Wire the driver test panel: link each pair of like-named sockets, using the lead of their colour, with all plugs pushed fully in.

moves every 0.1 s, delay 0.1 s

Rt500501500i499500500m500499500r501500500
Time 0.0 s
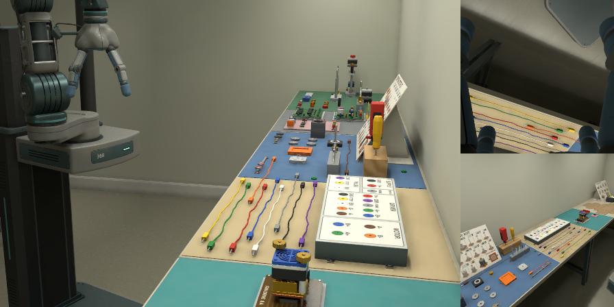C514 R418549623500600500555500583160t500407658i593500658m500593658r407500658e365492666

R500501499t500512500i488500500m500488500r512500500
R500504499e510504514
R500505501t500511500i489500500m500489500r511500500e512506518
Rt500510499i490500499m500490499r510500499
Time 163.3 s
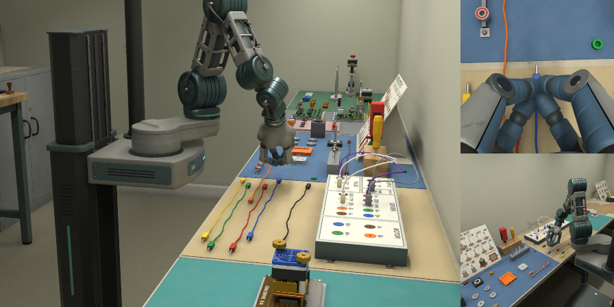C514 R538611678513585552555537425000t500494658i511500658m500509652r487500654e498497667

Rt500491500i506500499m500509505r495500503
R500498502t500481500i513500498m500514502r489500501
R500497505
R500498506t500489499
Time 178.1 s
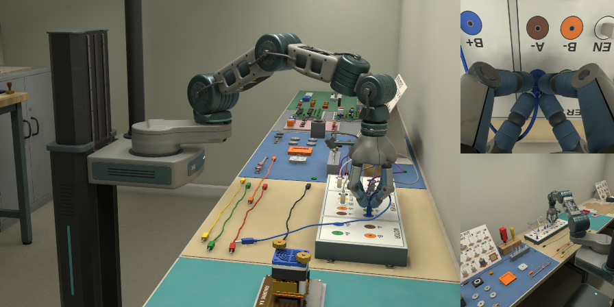C514 R584608581500600500584500554026t500476657i522500656m500522657r478500657e532527629

R500487500i502500500m500502500r498500500
R499480500t500501500i498500500r501500500
R496471499500500501500m500498500
R490467497500499503500
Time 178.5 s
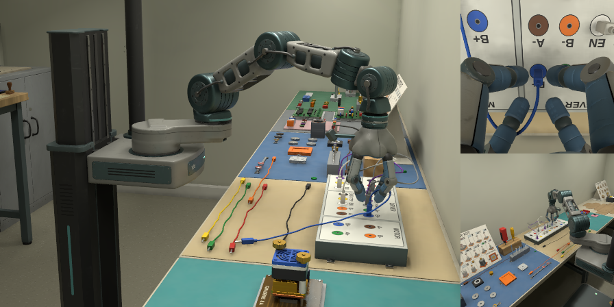C514 R584601581500600500584500554033t500474657i526500657m500526657r474500657e531523630

R475474493500497506500
R460485489500496509500
R452493488501496511500
R450498487501496512500
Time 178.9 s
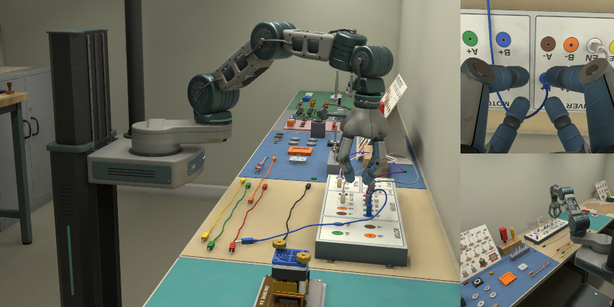C514 R571592578491600499581508558032t500475657i525500658m500526657r474500657e528516629

R450500486500496512500
R449500487500496512500
R449502487501496512500
R449506487501496513500
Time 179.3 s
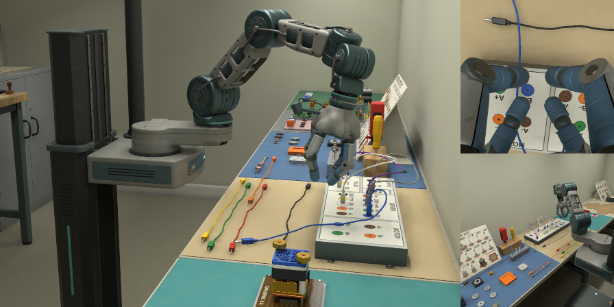C514 R550591572475597499575520563032t500475657i525500658m500525657r474500657e524510624

R450511487501496512500
R452516488502496512500
R454521488502497511500e499507486
R457526488501497511500e500509486
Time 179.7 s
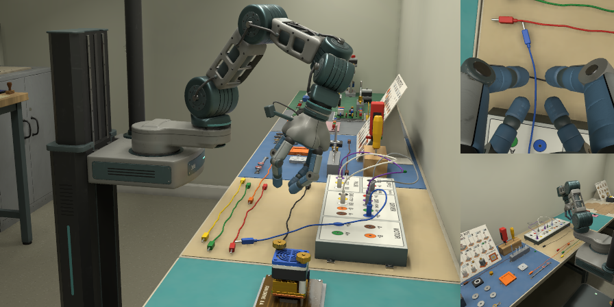C514 R529596567460591500567530567032t500475657i525500658m500525657r474500657e521510618

R463528491501497510500e500510486
R470528492501497508500e502512486
R481525495501498505500
R491520498500499503500
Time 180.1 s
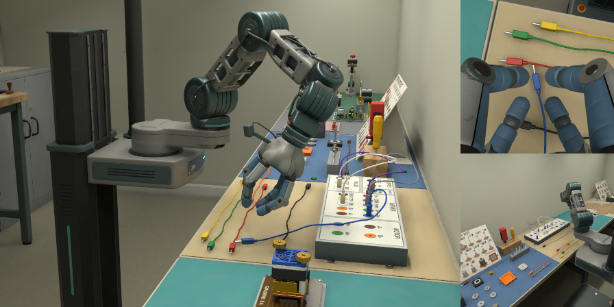C514 R513607563448586500561537571032t500475657i525500658m500525657r474500657e522515612

R497512500
hold
hold
hold
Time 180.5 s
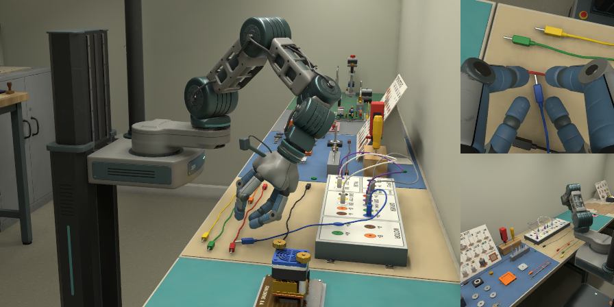C514 R512612563447585500559538571032t500475657i525500658m500525657r474500657e523516611

R500503500500496500500
R499507500500491500500
R499508501500489499500
R499509501500489499500
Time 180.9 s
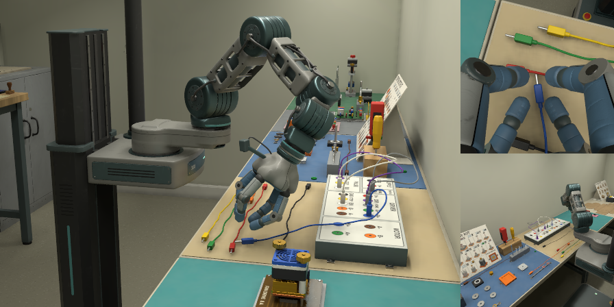C514 R512613562447585495553538576032t500475657i525500658m500525657r474500657e522515613

R500516501500493500500
R500521501
R500520500
R500514500t500504500i495500500m500495500r505500500
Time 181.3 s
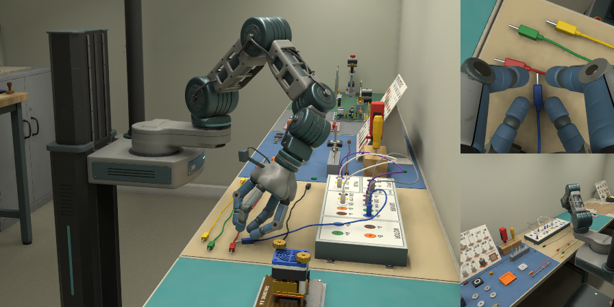C514 R512621563448585491547537580032t500475657i525500658m500525657r474500657e524518612

R500509500
R500506500t500504500i495500500r504500500
Rt500504500i495500500m500500501r500500501
Rt500504500i495500500m500503501r497500501
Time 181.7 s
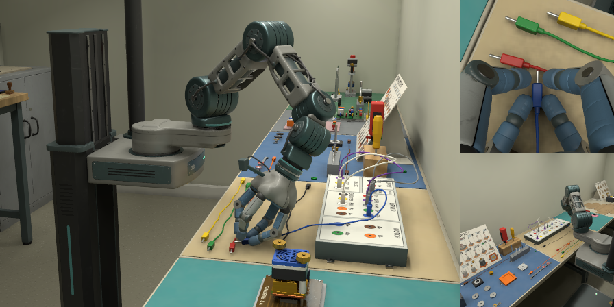C514 R512623563448585491547538580022t500479657i521500658m500519656r480500656e524518611

Rt500504500i495500500
Rt500504500i495500500
Rt500504500i495500500
Rt500504500i495500500
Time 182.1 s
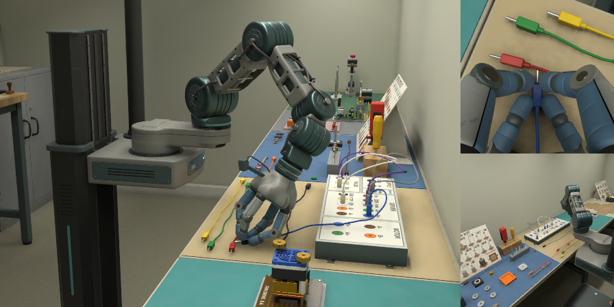C514 R512623563448585491547537580017t500483657i515500658m500520656r480500656e524518611

R499502500t500504500i495500499
Rt500505500i494500499
Rt500505500i495500500
Rt500505500i495500500
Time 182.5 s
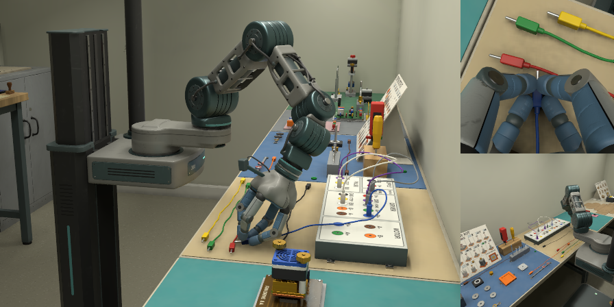C514 R512623563448585491547537580013t500488658i510500658m500520656r480500656e524518611

Rt500506499
Rt500504498i495500497m500499500r501500500
Rt500510493i484500490m500489495r511500495
Rt500517488i474500482m500478488r522500488
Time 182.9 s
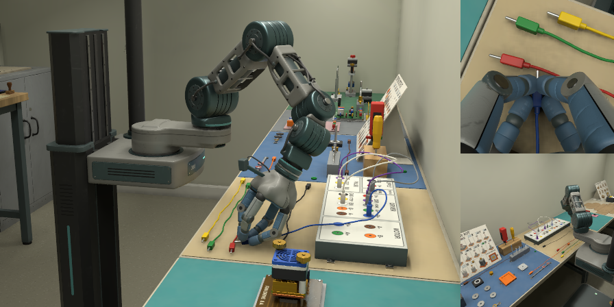C514 R512623563448585491547537580011t500489658i509500658m500519656r481500656e524518611

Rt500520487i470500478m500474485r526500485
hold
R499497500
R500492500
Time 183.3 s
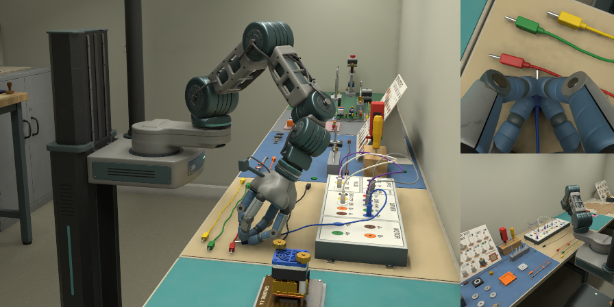C514 R512623563448585491547537580007t500491657i508500657m500517655r482500655e524518611

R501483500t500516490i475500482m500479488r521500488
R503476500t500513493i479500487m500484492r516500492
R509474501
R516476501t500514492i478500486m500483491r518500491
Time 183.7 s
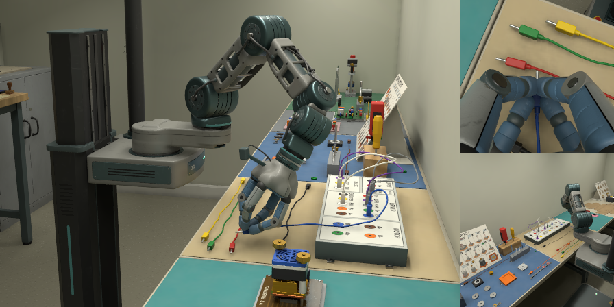C514 R513614563448585491547537580008t500490657i508500657m500517656r482500656e523514614

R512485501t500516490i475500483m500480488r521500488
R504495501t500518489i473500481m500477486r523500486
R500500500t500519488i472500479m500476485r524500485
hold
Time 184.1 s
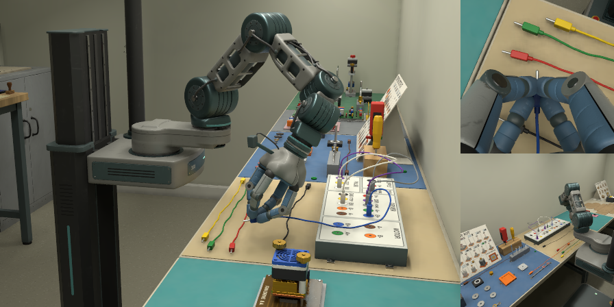C514 R517610563448585491547537580007t500491657i508500657m500517655r483500655e524514615

hold
Rt500516490i475500483m500479488r521500488
Rt500510494i484500489m500488493r512500493
Rt500503498i493500496m500497499r503500499
Rt500500499i498500498m500501500r499500500
